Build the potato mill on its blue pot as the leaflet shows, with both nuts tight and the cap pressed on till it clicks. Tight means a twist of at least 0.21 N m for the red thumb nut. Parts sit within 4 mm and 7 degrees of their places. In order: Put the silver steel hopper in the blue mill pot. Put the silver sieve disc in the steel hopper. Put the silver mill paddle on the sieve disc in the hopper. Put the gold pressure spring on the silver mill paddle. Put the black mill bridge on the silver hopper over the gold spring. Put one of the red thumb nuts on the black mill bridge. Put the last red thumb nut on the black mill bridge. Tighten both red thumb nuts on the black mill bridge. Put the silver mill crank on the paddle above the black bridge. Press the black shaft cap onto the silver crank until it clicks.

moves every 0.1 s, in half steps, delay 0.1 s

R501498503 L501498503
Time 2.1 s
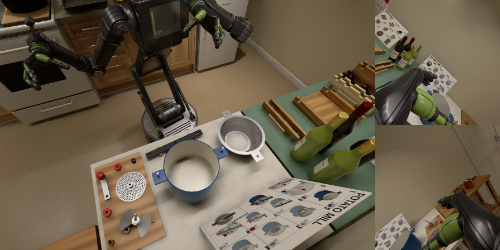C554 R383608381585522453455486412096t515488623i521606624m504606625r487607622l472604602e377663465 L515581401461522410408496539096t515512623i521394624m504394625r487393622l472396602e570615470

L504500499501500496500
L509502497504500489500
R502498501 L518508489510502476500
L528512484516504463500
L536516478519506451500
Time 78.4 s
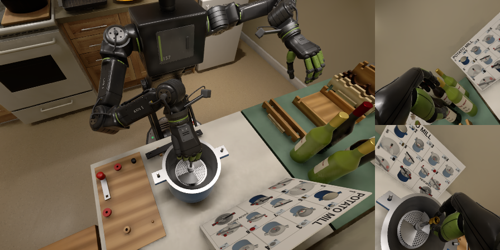C554 R506639315498600500542501409004t515533624i516560625m507545563r490542556l478542551e432629347 L602605375527589463467545583051t515486624i521420625m504420626r487420622l472418609e613587483

R498506502
R498508502
R498508500
R498510500
R498510502
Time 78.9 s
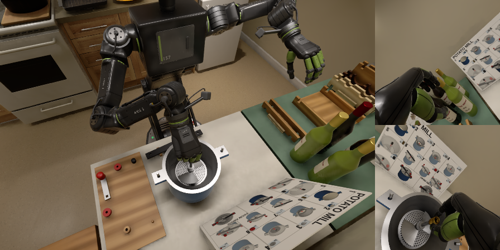C554 R506641315498600500542501409004t515533624i516560625m507545563r490542556l478542551e432631347 L602605375527589463467545583051t515486624i521420625m504420626r487420622l472418609e613587483

R498510502
R498510502
R496510502
R496510500
R498510500
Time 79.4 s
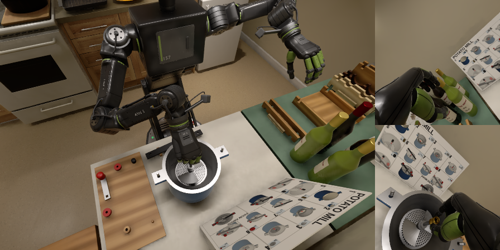C554 R506645315498600500542501409004t515533624i516560625m507545563r490542556l478542551e431633348 L602605375527589463467545583051t515486624i521420625m504420626r487420622l472418609e613587483

R498508502
R498508502
R498512502
R498496502
hold
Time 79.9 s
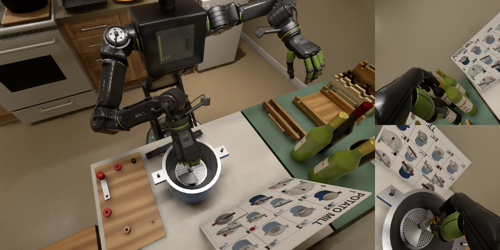C554 R506647315498600500542501409004t515533624i516560625m507545563r490542556l478542551e431634349 L602605375527589463467545583051t515486624i521420625m504420626r487420622l472418609e613587483

hold
hold
hold
hold
R496492502
R496486502
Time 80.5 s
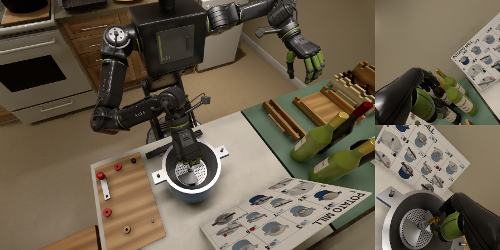C554 R506646315498600500542501409004t515533624i516560625m507545563r490542556l478542551e431633348 L602605375527589463467545583051t515486624i521420625m504420626r487420622l472418609e613587483

R498476500
R498472500
R498474502
R498480502
hold
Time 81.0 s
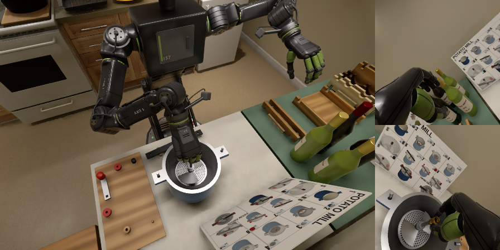C554 R506640315498600500542501409004t515533624i516560625m507545563r490542556l478542551e433630347 L602605375527589463467545583051t515486624i521420625m504420626r487420622l472418609e613587483

hold
R496498502
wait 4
R496500502
R496504502
R496506502
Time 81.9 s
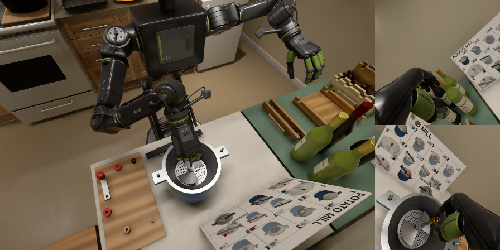C554 R506640315498600500541501409004t515533624i516560625m507545563r490542556l478542551e432630347 L602605375527589463467545583051t515486624i521420625m504420626r487420622l472418609e613587483

R498508502
R498508500
R498510500
R496510502
R496510502
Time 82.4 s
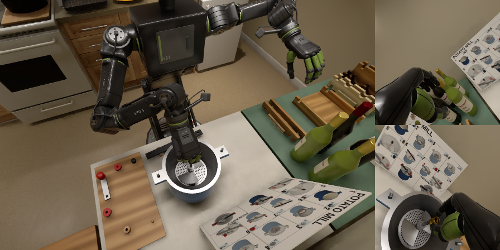C554 R506643315498600500542501409004t515533624i516560625m507545563r490542556l478542551e431632348 L602605375527589463467545583051t515486624i521420625m504420626r487420622l472418609e613587483

R498510500
R498510502
R498494502
hold
hold
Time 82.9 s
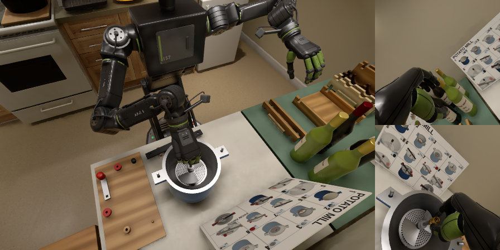C554 R506643315498600500542501409004t515533624i516560625m507545563r490542556l478542551e431632348 L602605375527589463467545583051t515486624i521420625m504420626r487420622l472418609e613587483

hold
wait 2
R498494500
R498488502
R496482502
R496480502
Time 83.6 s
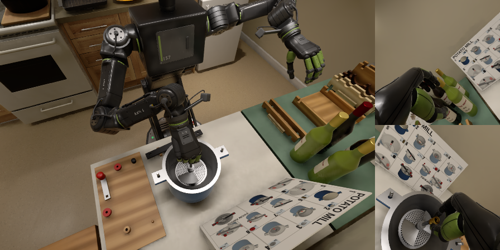C554 R506641315498600500541501409004t515533624i516560625m507545563r490542556l478542551e432631348 L602605375527589463467545583051t515486624i521420625m504420626r487420622l472418609e613587483

R498482502
R498486502
hold
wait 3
R500498500
R500500500
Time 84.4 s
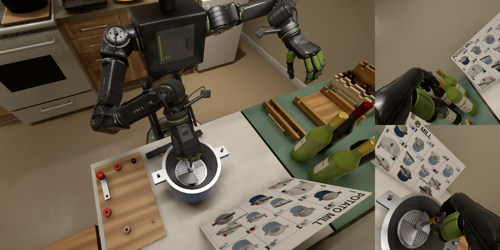C554 R506639315498600500541501409004t515533624i516560625m507545563r490542556l478542551e433630347 L602605375527589463467545583051t515486624i521420625m504420626r487420622l472418609e613587483

R500502502
R498506502
R498508502
R498508502
R498508502
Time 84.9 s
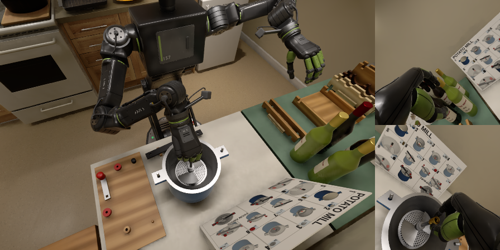C554 R506641315498600500542501409004t515533624i516560625m507545563r490542556l478542551e433631348 L602605375527589463467545583051t515486624i521420625m504420626r487420622l472418609e613587483

R498510500
R498510500
R498510502
R496510502
R496510502
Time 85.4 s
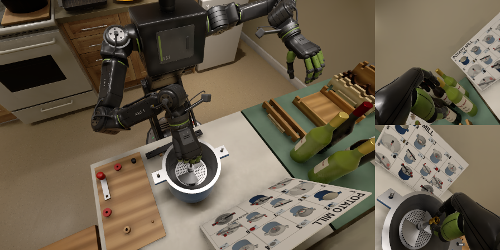C554 R506644315498600500542501409004t515533624i516560625m507545563r490542556l478542551e432633348 L602605375527589463467545583051t515486624i521420625m504420626r487420622l472418609e613587483

R498510502
R498510502
R498510500
R498498502
hold
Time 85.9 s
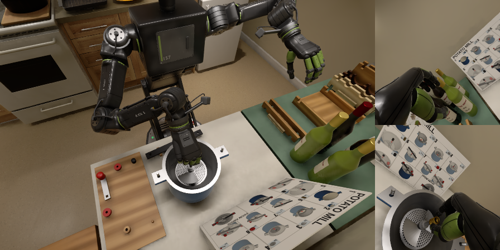C554 R506647315498600500542501409004t515533624i516560625m507545563r490542556l478542551e431634349 L602605375527589463467545583051t515486624i521420625m504420626r487420622l472418609e613587483

hold
hold
hold
hold
R498492500
R498488500
